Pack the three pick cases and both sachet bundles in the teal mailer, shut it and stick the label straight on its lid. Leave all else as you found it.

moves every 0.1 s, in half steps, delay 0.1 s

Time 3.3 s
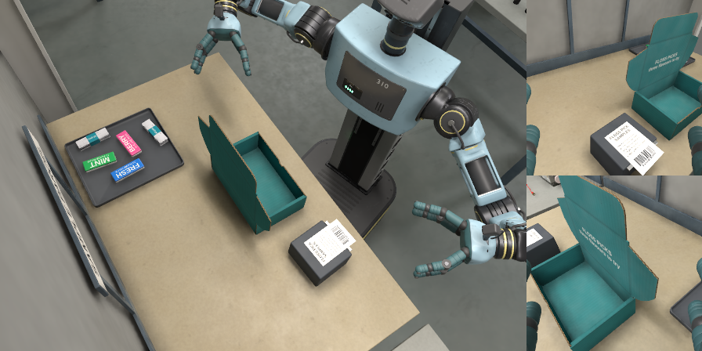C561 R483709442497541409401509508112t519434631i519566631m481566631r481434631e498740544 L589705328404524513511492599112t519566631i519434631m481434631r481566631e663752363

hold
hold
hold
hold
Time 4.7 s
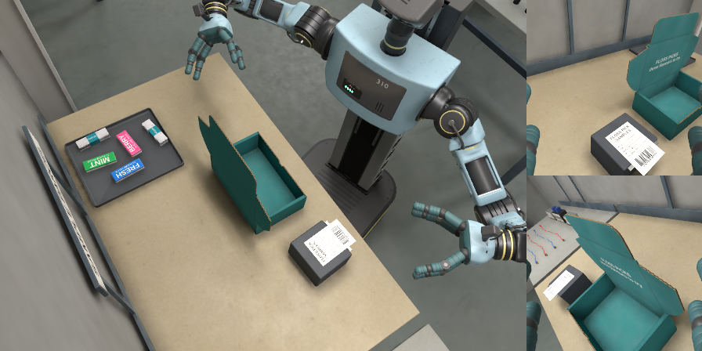C561 R478707439504527404411544509112t519434631i519566631m481566631r481434631e499743544 L588706328404524513511492599112t519566631i519434631m481434631r481566631e662752363

R356466513418520309500e517564481
R316476530404518287500e516570474
R285486547387510271500e511574461
R265500558369500263500e501574444
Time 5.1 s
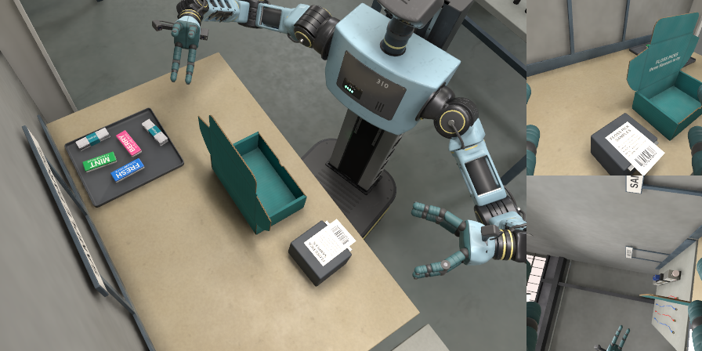C561 R455699440494477403501597477112t519434631i519566631m481566631r481434631e501752542 L588706328404524513511492599112t519566631i519434631m481434631r481566631e662752363

R258526557350490261500e488570423
R265570543336482263500
R287620507327478268500e471552389
R331654456325478276500e462536374
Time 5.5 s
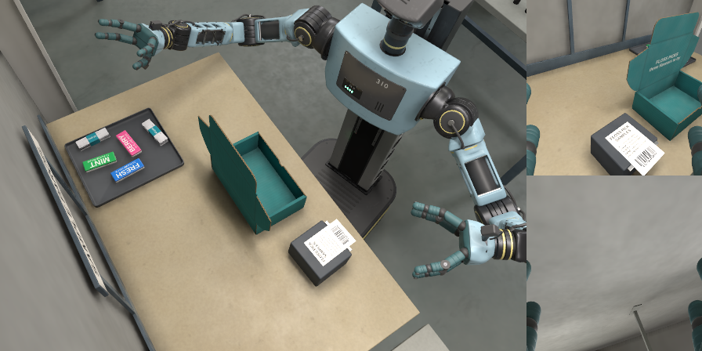C561 R416702449443450435578492438112t519434631i519566631m481566631r481434631e500762531 L588705328404524513511492599112t519566631i519434631m481434631r481566631e662752363

R390648403338482297500e454516362
R449614364359488324500e449492359
R493582353380496342500e446466365
R513578377397510347500e446446384
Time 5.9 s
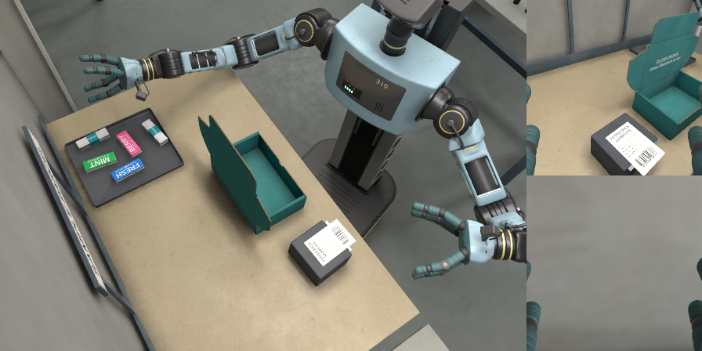C561 R396725436410489457513401499112t519434631i519566631m481566631r481434631e494767511 L588706328404524512511492599112t519566631i519434631m481434631r481566631e662752363

R520596421411524345500e452434411
R525616469427538343500e458432438
R535620505442546350500e465434460
R546606525456548362500e470440474
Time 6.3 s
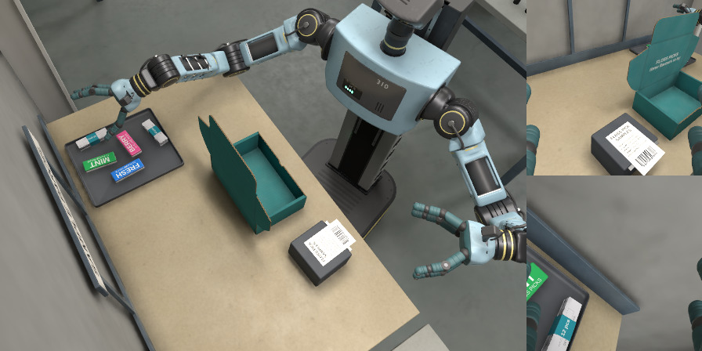C561 R398742424419543461442434548112t519434631i519566631m481566631r481434631e487759496 L588706327404524513511492599112t519566631i519434631m481434631r481566631e663752363

R556584531467546381500e476448485
R557558530480540402500e482456486
R550538524487530424500e487466490
R536520518493520451500e491476491
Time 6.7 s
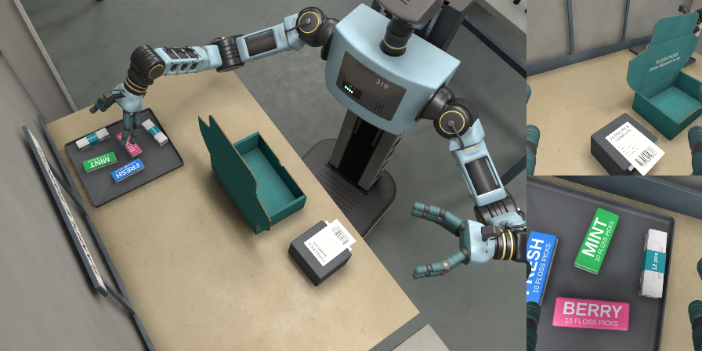C561 R407756428450580466431487571112t519434631i519566631m481566631r481434631e483751493 L588705328404524513511492599112t519566631i519434631m481434631r481566631e662752363

R521510512497512472500
hold
hold
hold
